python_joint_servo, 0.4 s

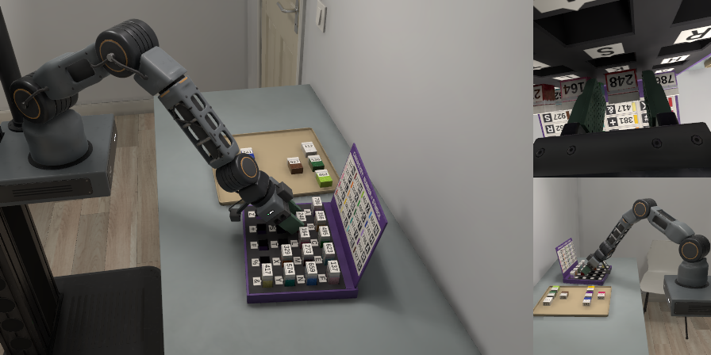R joints 34 53 88 89 19 -110, 611 -299 56, 68 -6 -73, 10 100 1, 43. Torso joints 525. Base. Camera 383 -1138 804, 15 79 -59, 98 -18 2
arm.servo_j([0.596, 0.919, 1.534, 1.549, 0.336, -1.921])
arm.gripper.move(0.043)
torso.move(0.525)
base.move(0.000, 0.000, 0.000)

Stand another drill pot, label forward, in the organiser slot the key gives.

arm.servo_j([0.596, 0.833, 1.596, 1.219, 0.314, -1.729])
